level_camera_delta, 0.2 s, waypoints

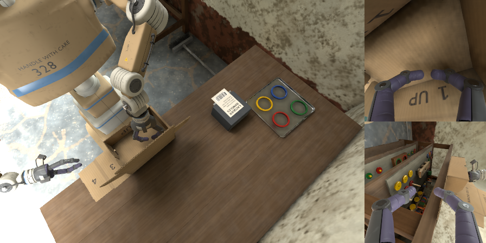R -486 798 121, 88 31 36, 25 -94 21, 33, tips 0 -26 146, 0 24 147. L -160 739 207, 3 96 -29, 97 5 25, 10, tips 0 17 129, 0 -10 130. Base. Camera 1585, -3 93 36, 100 3 0

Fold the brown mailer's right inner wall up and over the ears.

R500500500500500500502t500499500i500502500 L500500500500500500497t500496501i500499501 B500500500
